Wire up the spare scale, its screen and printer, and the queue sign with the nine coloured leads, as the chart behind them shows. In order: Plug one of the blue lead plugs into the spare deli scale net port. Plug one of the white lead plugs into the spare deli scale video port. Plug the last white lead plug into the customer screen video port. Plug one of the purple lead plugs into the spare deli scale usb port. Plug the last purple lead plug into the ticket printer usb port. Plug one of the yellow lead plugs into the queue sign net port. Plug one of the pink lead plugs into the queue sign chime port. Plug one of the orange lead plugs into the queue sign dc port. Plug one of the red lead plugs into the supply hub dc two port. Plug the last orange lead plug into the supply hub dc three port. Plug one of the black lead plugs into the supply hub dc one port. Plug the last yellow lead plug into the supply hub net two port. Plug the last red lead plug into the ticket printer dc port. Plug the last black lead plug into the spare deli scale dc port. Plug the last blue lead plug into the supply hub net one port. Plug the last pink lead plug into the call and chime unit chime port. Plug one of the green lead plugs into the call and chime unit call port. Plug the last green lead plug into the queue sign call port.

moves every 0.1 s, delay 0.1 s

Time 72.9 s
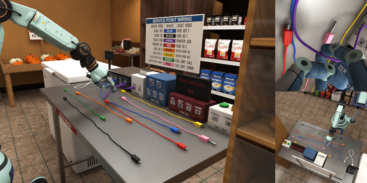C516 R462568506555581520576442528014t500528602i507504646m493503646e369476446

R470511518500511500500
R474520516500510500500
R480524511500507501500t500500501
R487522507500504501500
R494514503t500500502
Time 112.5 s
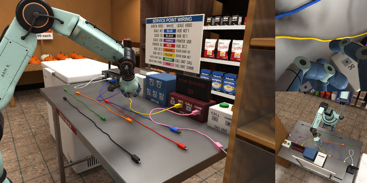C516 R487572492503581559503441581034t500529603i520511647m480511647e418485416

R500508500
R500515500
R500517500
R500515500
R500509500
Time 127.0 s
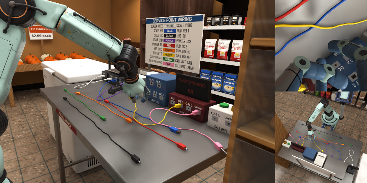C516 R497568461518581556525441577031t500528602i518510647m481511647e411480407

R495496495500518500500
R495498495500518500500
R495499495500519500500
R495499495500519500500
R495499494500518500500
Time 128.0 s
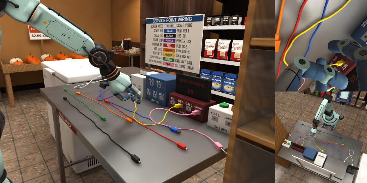C516 R492566454551581529571441540031t500528602i518510647m481511647e392474401

R494500496500519501500
R495500495500519500500
R495501494500519500500
R495501495500519501500
R496500495499519500500
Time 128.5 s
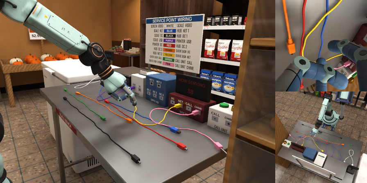C516 R489566451558581511580441515031t500528602i518510647m481511647e391474400

R496500494499519500500
R496501494500519500500
R496501495500519500500
R496501495500519500500
R496501495500519501500
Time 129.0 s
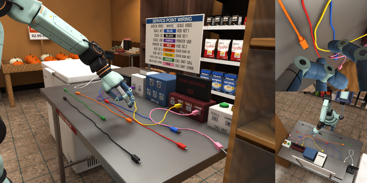C516 R487566447558581490579441486031t500528602i518510647m481511647e394474402

R497501496500518501500
R497503496499519500500
R498504498499518500500
R499506500500518500500
R500508500500519500500
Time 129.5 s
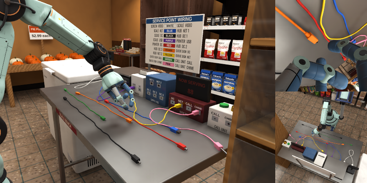C516 R486568444551581470570441459031t500528602i518510647m481511647e400476407

R501508501500519500500
R501508501500519500500
R501507501499517500500
R501505500500510500500
R501502500500503500500
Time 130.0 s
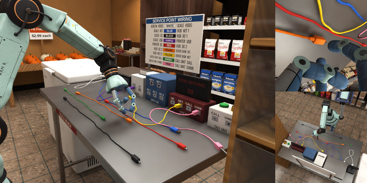C516 R486572445538581455552441438031t500528602i518510647m481511647e409481416

hold
hold
R501509498500502500500
R503518496500503500500
R503520497500502500500
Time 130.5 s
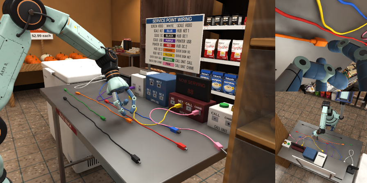C516 R486574444537581454550441437031t500528602i518510647m481511647e410482417

R501516499500501500500
R500509499
R500503500
hold
R500500500
Ri492495500m509495500
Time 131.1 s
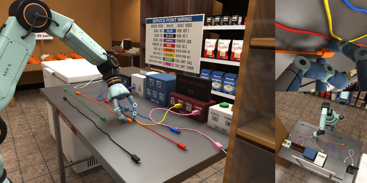C516 R486580443536581453550441436031t500528602i518510647m481511647e413484420

Ri483490490m517490490
Ri483490490m517490490
Ri483490489m517491489
Ri482494489m519495489
Ri481496489m520497489
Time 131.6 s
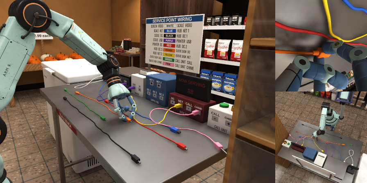C516 R487580443536581453549441436019t500528603i512503644m488502643e413484420

hold
Rt500500499m519498489
hold
hold
hold
R501489503500499500500
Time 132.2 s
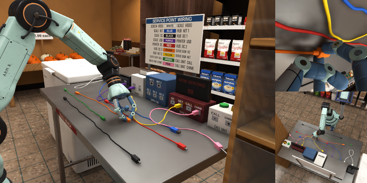C516 R487580443536581453549441436019t500528601i512503643m488502643e413484420

R502479505500496500500
R505479505500490500500
R510484504500485500500
R513486504500483500500
R514487504500482500500
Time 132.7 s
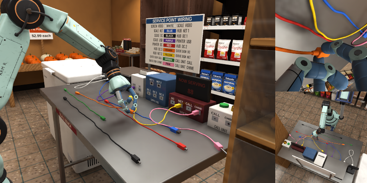C516 R490571446544581460560441446018t500528602i512502643m489502643e409481416

R515488503500482500500
R516490503500482500500
R517492503501482499500
R518494503501482499500
R519495502500482500500
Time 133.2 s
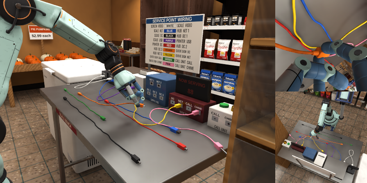C516 R499566448554581477575441469019t500528601i512502643m489502643e406479411

R520497502500482500500
R520498502501482500500
R520497502501482500500
R520497502500482499500
R520498503500482499500
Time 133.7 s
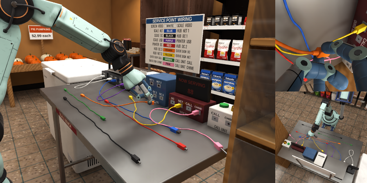C516 R511564450558581499581442499019t500528602i512502643m489502643e407479410

R519499504500483499500
R519500504500483499500
R519501505500482500500
R519501506500482500500
R518503507500482499500
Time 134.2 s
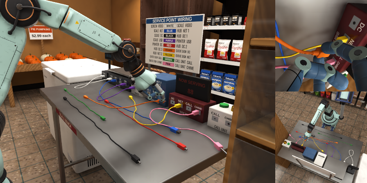C516 R521564453556581516578442523019t500528601i512502643m489502643e411481410

R517504509500482499500
R517505510500482500500
R516504509500484500500
R510502506500490499500
hold
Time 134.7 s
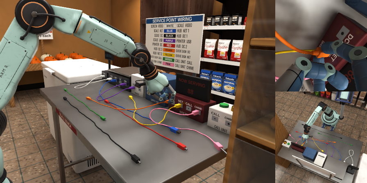C516 R529566459548581533567442546018t500528602i512502643m489502643e421486412

R500500500501499500500
hold
hold
hold
R498506508500500499500
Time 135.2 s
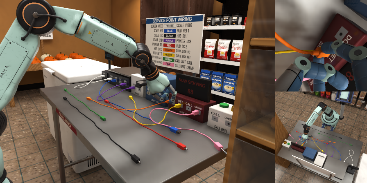C516 R530566459548581534566441546019t500528601i512502643m489502643e422486412

R496511516501500498500
R497512517501500498500
R498510515501500498500
R500506511
R503503506
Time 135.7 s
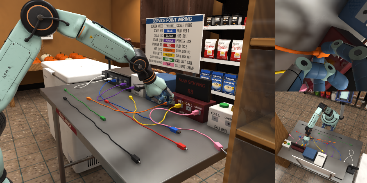C516 R528571466550579535564439546018t500528602i512502643m489502643e423487414

R505501504
R505500504
R505500504
R505500504
R505500504
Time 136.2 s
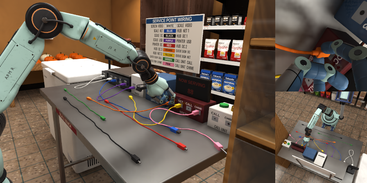C516 R531572469550579535564438546018t500528601i512501643m489501642e425489415

R506501504
R505501503
hold
hold
R505501503
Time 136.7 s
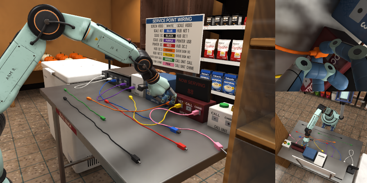C516 R532571470550579535564438546018t500528602i512499642m489499641e427490416

R507501505
R508501507
R509501507
R508502505
hold
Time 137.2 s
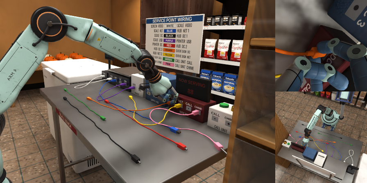C516 R534571471550579535564439546020t500528601i511495640m488495640e428491417

R504501503
hold
hold
R502501501
R500501500
R498501499
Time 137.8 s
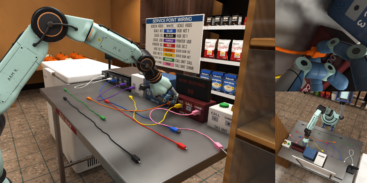C516 R534571471550579535564439546019t500528602i511495640m488496640e429491417

R497501498
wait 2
R500500500
hold
Rt500500501i500503498m500503498
Ri508505499m492504499
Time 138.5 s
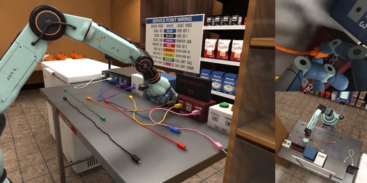C516 R533571470550579535564438546018t500528602i511499642m488500642e427491416

R500500500t500500499i508504499m492504499
Ri508504498m492504498
Ri506506502m494506502
Ri501506505m499506505
Ri497504504m504503504
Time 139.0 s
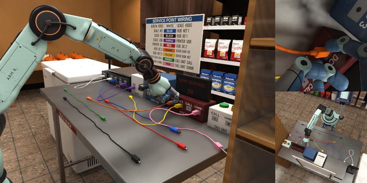C516 R533571470550579535564438546032t500528601i521505640m479505640e427491416

Rt500500501i497502503m504502503
Ri498501502m502501502
Rt500500501
Ri498503503m500501502
Rm501502502
Ri498505502
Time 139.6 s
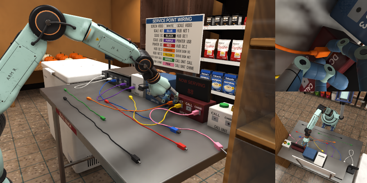C516 R533571470550579535564438546031t500528602i518509647m481510646e427490416

R500499499i499506500m501503501
R491492492500502500500i500507499m501503500
R481484483500504500500i502506498m500502499
R477480474500510501500i502499498m499499498
R478481469499515502500i501496499m499498499
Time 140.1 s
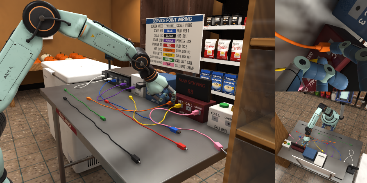C516 R529568466552579534565438544032t500528602i517515647m483512647e422487414

R479482467499518502500i500496500
R480482466499519502500i500498501
R484485466499519502500i500499501
R489489466499519502500
R496495469499519501500
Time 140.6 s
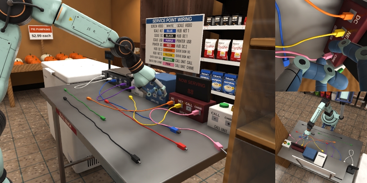C516 R518558448558580516578440520031t500528602i518511647m482510646e406478407

R501499471500519501500
R505503472500519501500
R507506472499519500500
R509507472499519500500
R510507472499519500500
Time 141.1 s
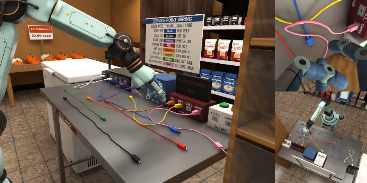C516 R519558431559581495580441492031t500528602i518511647m482510646e405478407

R510507471499519500500
R509507472500518500500
R509507473500518500500
R510506472499518500500
R510507472499519500500
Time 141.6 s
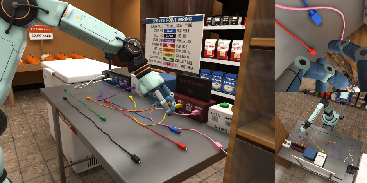C516 R524562414553581475573441464031t500528602i518511647m482510646e413481408

R510508472500519500500
R509509473500519500500
R508510477499518500500
R506516484499517500500
R504520492500516500500
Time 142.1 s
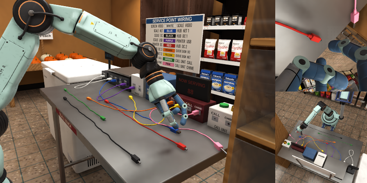C516 R529566399540581458556442441031t500528602i518511647m482510646e424486409

R501514498500509500500
hold
hold
hold
R501509498500501500500
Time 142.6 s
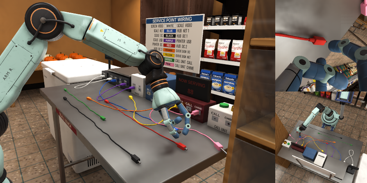C516 R529572397534581452546441433031t500528602i518511647m482510646e429490410

R502517496
R502520497
R501516499
R500509500
hold
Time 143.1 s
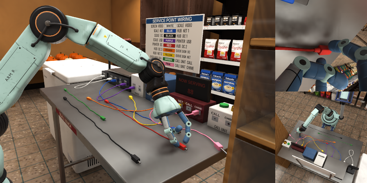C516 R530579396533581452546441433031t500528602i518511647m482510646e432492410

hold
hold
Ri492495500m508495501
Ri483490490m517490490
Ri483490490m517490490
Ri483491489m517491489
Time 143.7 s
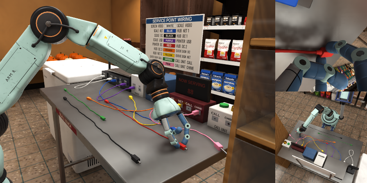C516 R530580396533581452546441433020t500528602i512504644m488504644e432492411

Ri481495488m519496488
Ri480498488m520499488
Rt500500499i480499489m520500489
hold
hold
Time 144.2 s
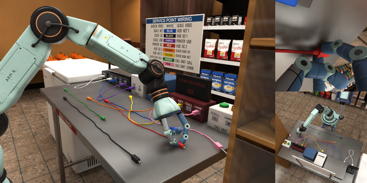C516 R530580396533581452546441433018t500528601i512502643m489501642e432492411

R498488503500498500500
R497476506500495500500
R497473508500490500500
R498476509500484500500
R498478510500482500500
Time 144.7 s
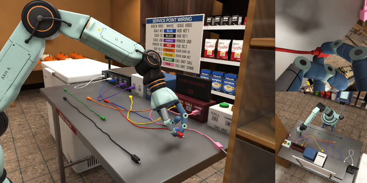C516 R529571399539581456553441439018t500528601i512502643m489501642e427489410

R498478511500482500500
R498480513500481500500
R497484514500481500500
R496486517501482499500
R495488520501482500500
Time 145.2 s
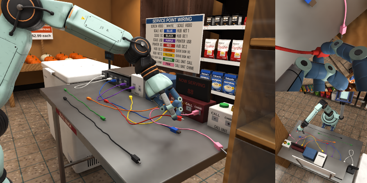C516 R528560406552581472571441462018t500528601i512502643m489501642e416482407

R494491522500481500500
R493495523500481500500
R493495525500481500500
R493495525500482500500
R494495525501482500500
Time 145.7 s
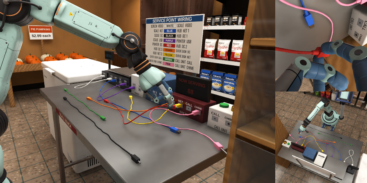C516 R524556420558581492580441489018t500528601i512502643m489501642e408479406

R493495524501481500500
R493496524500481500500
R493496524500481500500
R492497524500481500500
R490499525500481500500
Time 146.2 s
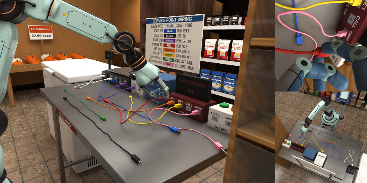C516 R520554434557581513579441518018t500528601i512502643m489501642e404477406

R487501528500482500500
R483502532501481500500
R480504535501481501500
R479506535500481501500
R479507535500481500500
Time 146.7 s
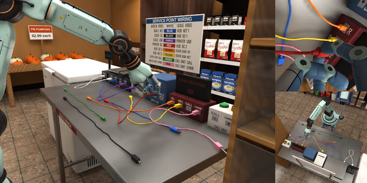C516 R511555451549581532568441544018t500528601i512502643m489501642e403477405

R481507535500482500500
R489506538
R499508542501500500500
R504519540501507500500
R507529536501510500500
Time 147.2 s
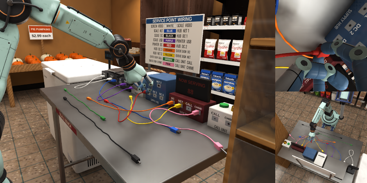C516 R505560473544581539559441555018t500528601i512502643m489501642e406478408

R514524529501509500500
R519514521501507500500
R514506510500504500500
hold
hold
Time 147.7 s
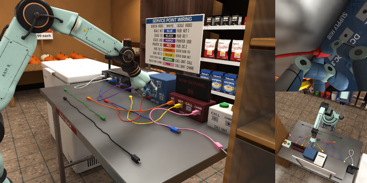C516 R512569484548581534566442547018t500528601i512502643m489501642e416485417

hold
R498503509501499499500
R495506518502499498500
R495507519502499497500
R496505516502499498500
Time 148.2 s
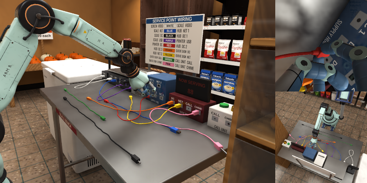C516 R511570489549580536565439546018t500528601i512502643m489501642e417485418

R499503511501499499500
R503502507
R504501505
R505500504
R505499504
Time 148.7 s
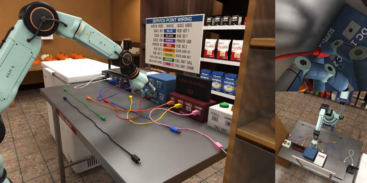C516 R512572494550578537563438547018t500528601i512502643m489501642e419487421

R506500503
R506500504
R506500505
hold
hold
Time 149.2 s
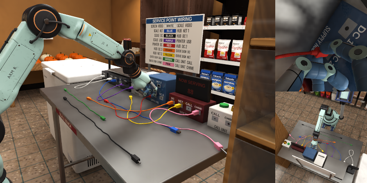C516 R514571495550578537563438547018t500528601i511500641m488499641e420489422

R503501502
hold
hold
R505501504
R508501506500501500500
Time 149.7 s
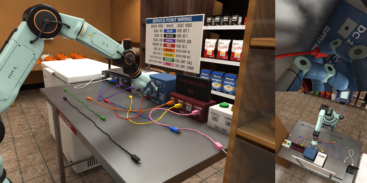C516 R514571495550578537563438547018t500528601i511499641m488499641e420489422

R509501507
R510501507501501499500
hold
R505501504500501500500
hold
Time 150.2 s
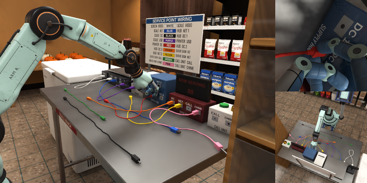C516 R516571497551578536564438545020t500528601i511495640m488495639e422490424

hold
R503501502
R500501500
R498501498
R497501498
hold
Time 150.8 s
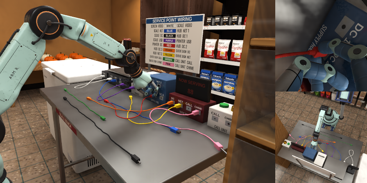C516 R515571496551578536564438545019t500528601i511498641m488498641e421489423

hold
R500500500
hold
Rt500500499i500503498m501503498
Ri508504499m492504499
Rt500500501i508504499m492504499
Ri509504498m491504498
